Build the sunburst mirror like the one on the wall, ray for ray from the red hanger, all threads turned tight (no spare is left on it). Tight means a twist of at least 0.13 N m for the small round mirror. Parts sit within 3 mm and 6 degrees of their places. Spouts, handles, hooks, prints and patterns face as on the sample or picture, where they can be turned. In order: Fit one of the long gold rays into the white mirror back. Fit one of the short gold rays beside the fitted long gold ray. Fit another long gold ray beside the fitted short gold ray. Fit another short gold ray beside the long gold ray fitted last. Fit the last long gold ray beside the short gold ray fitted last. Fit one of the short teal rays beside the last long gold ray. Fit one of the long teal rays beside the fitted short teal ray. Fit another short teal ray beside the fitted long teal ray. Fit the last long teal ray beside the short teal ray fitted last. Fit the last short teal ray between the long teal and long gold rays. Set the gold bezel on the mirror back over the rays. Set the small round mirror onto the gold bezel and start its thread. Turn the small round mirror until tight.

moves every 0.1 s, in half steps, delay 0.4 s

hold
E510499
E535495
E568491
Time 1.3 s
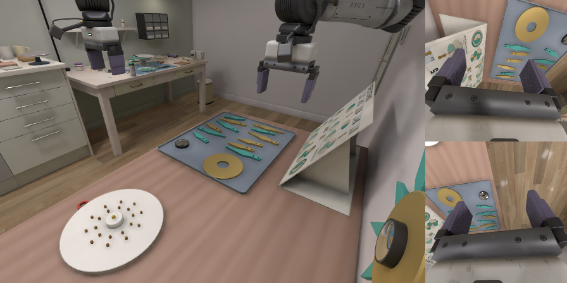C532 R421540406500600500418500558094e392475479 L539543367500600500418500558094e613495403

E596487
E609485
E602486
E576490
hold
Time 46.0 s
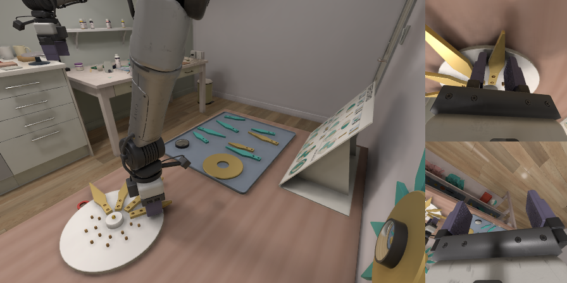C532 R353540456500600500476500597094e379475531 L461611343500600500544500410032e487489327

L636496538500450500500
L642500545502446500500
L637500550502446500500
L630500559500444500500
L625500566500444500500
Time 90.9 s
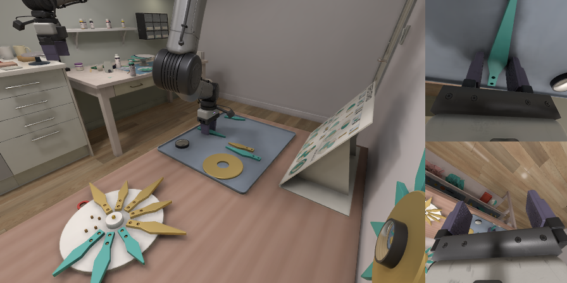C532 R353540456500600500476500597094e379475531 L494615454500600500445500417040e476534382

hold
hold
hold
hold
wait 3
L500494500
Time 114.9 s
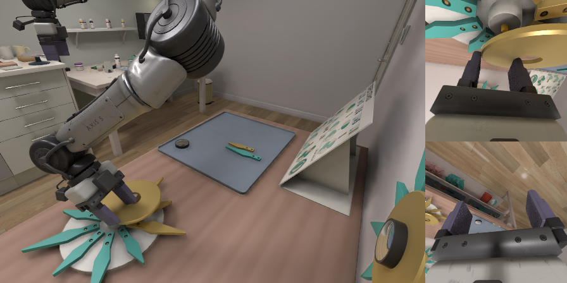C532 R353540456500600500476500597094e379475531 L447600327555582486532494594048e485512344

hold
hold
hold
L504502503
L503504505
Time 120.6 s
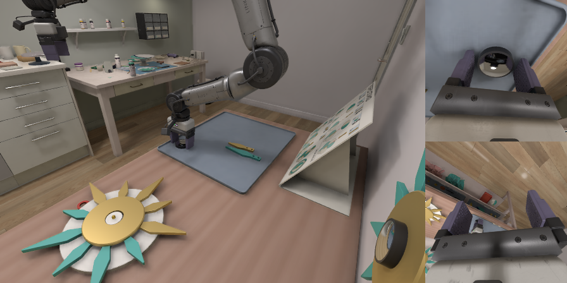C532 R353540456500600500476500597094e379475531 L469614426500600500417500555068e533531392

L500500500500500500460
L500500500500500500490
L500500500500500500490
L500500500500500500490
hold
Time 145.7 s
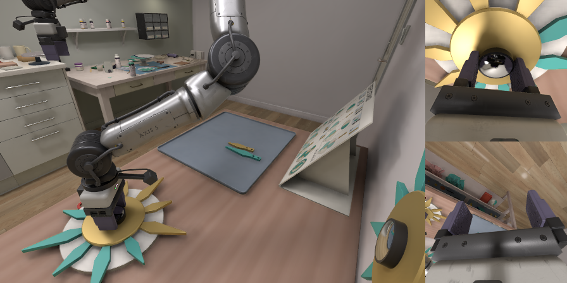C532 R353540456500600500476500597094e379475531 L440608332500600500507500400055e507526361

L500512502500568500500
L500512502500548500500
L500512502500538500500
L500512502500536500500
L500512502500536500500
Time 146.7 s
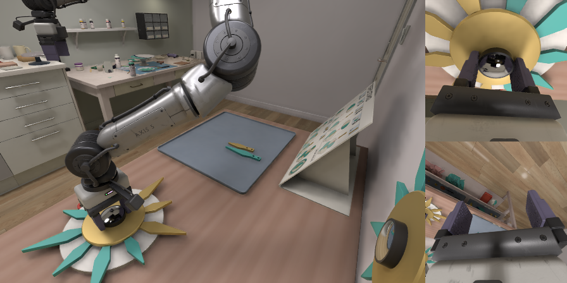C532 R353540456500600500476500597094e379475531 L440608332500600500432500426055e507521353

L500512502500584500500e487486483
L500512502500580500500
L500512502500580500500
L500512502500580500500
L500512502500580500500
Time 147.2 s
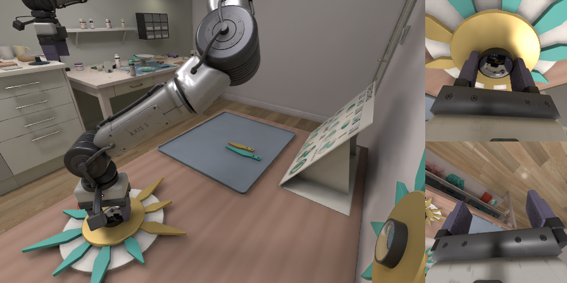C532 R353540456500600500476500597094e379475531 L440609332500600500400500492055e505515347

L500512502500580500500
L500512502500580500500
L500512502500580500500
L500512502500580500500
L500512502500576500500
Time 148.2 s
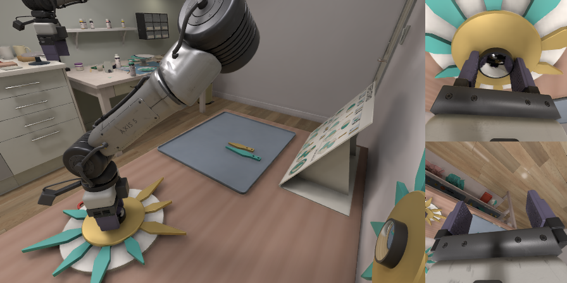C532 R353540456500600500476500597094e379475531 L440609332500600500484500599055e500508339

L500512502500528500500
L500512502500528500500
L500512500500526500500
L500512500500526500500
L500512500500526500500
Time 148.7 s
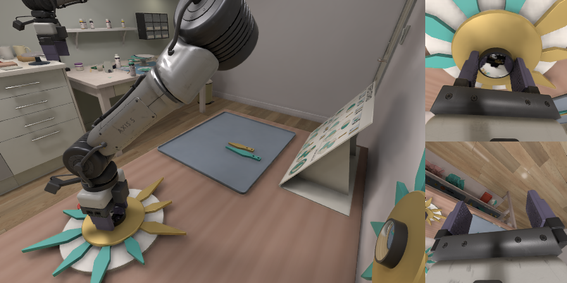C532 R353540456500600500476500597094e379475531 L440609332500600500514500599055e499507338

L500512500500528500500
L500512500500528500500
L500512500500526500500
L500512500500526500500
L500512500500528500500
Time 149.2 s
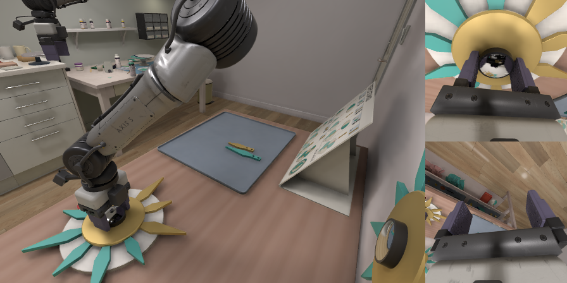C532 R353540456500600500476500597094e379475531 L440609332500600500538500593055e499506337

L500512500500528500500
L500512500500526500500
L500512500500530500500
L500512500500550500500
L500512500500568500500
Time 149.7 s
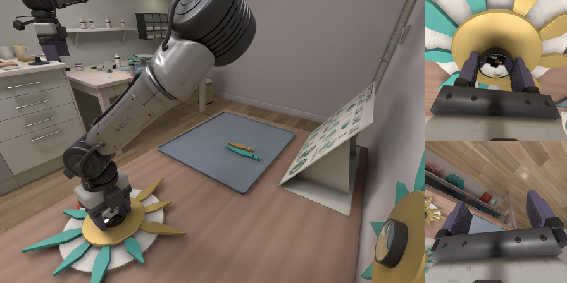C532 R353540456500600500476500597094e379475531 L440609332500600500560500580055e498505336

L500512500500578500500e483494495
L500512500500576500500
L500512500500558500500
L500512500500538500500
L500512500500528500500
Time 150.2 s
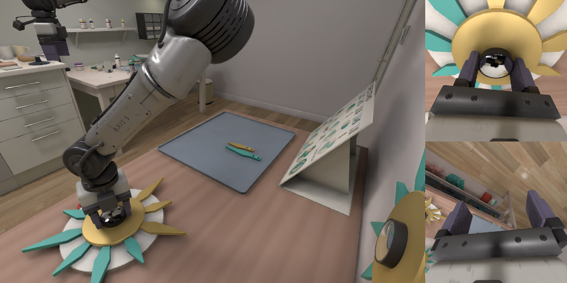C532 R353540456500600500476500597094e379475531 L440609332500600500587500550055e496503335

L500512500500528500500
L500512500500528500500
L500512500500530500500
L500512500500548500500
L500512500500564500500
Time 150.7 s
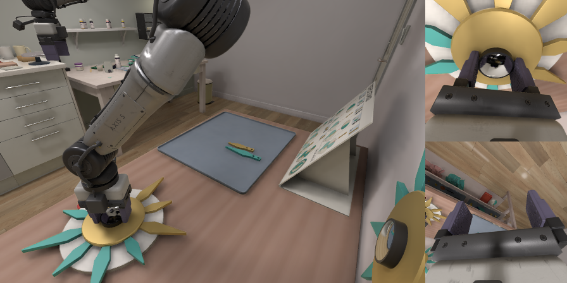C532 R353540456500600500476500597094e379475531 L440609332500600500600500503055e494501334

L500512500500556500500
L500512500500538500500
L500512500500530500500
L500512500500528500500
L500512500500526500500
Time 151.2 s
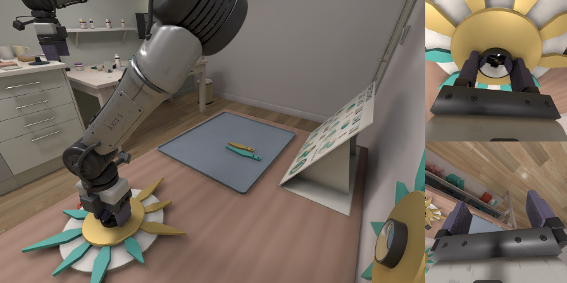C532 R353540456500600500476500597094e379475531 L440609332500600500593500464055e493500333

L500512500500530500500
L500512500500550500500
L500512500500568500500
L500510500500578500500
L500510502500576500500
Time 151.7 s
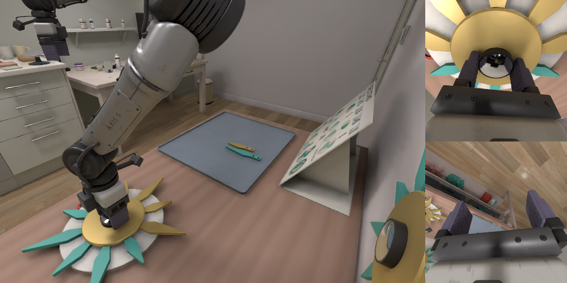C532 R353540456500600500476500597094e379475531 L440609332500600500578500438055e492500333

L500510502500556500500
L500508502500534502500
L500500502500496500500
hold
hold
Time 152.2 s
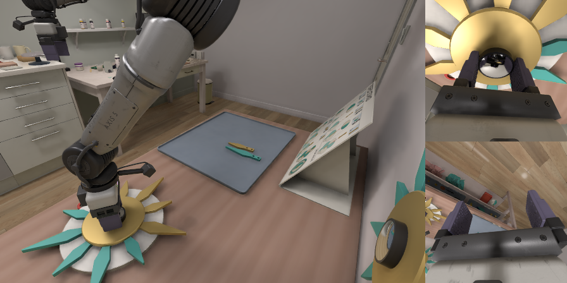C532 R353540456500600500476500597094e379475531 L440609332500600500530500405055e490498332

hold
hold
L498506500500500500500
L498510500500504500500
L498512500500512500500
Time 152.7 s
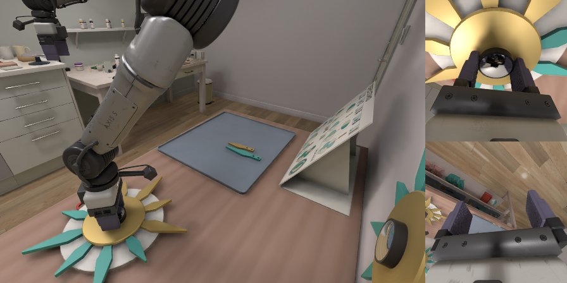C532 R353540456500600500476500597094e379475531 L440609332500600500523500403055e490498332

L498512500500518500500
L498512500500514500500
hold
hold
L498506500500506500514
L498500500
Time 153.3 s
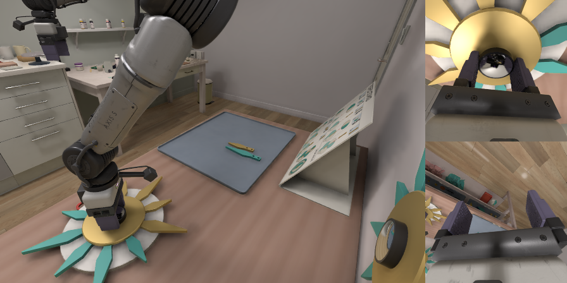C532 R353540456500600500476500597094e379475531 L440609332501600500517500401055e490498332

L498496500
L498488500
L498468500
L502452498500500500500
L512438502500492500500
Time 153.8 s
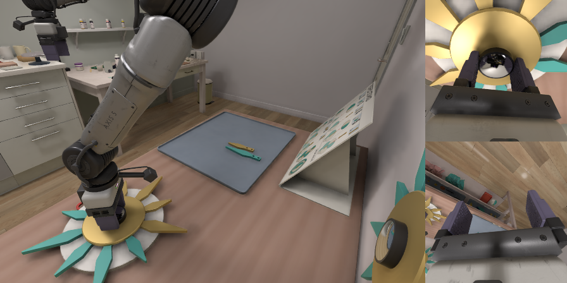C532 R353540456500600500476500597094e379475531 L440609332501600500515500401055e490498332

L525430510500480500525
L549438521500458500500
L572452531500436500500
L591472540502422500500
L598488543502414500500
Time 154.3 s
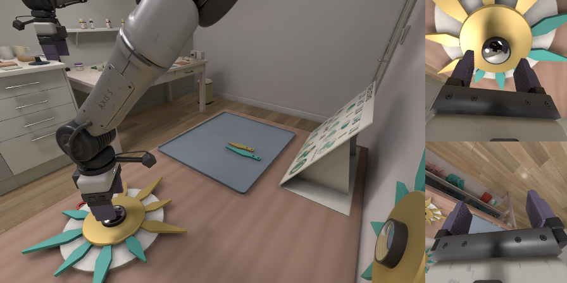C532 R353540456500600500476500597094e379475531 L441597333500600500519500402073e494491327

L598498543500412500500
L593500540500416500500
L577500534500432500500
L557500524500450500500
L530502515502472498500
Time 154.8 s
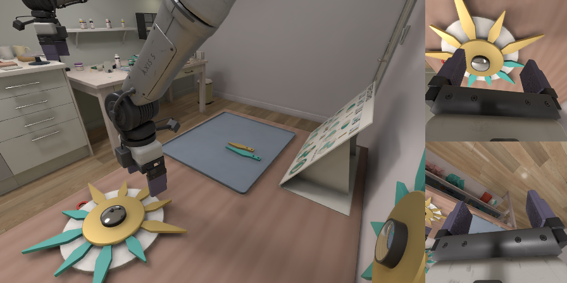C532 R353540456500600500476500597094e379475531 L463587342500600500576500434094e508477322

L511502506502488498500
L502500500500496500500
hold
hold
hold
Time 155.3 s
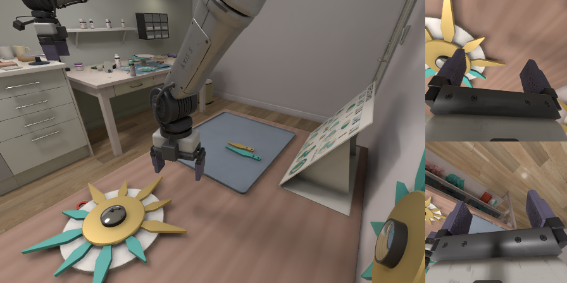C532 R353540456500600500476500597094e379475531 L479587349500600500597500476094e515473322

hold
hold
hold
hold
hold
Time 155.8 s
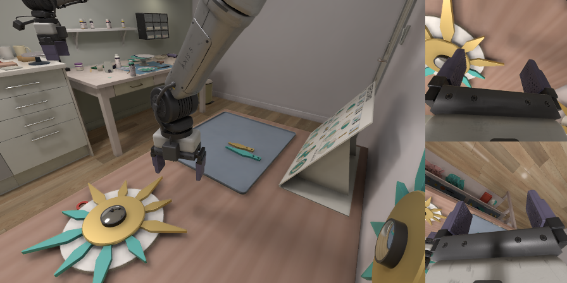C532 R353540456500600500476500597094e379475531 L479587349500600500597500477094e515473322

hold
hold
hold
hold
hold
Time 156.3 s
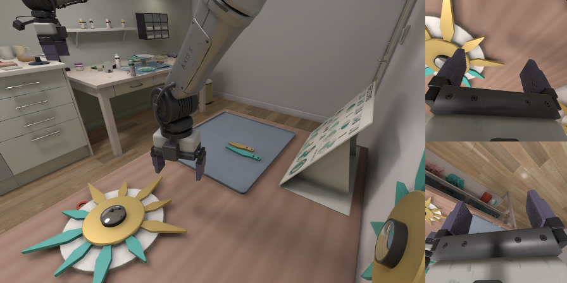C532 R353540456500600500476500597094e379475531 L479587349500600500597500477094e515473322

done
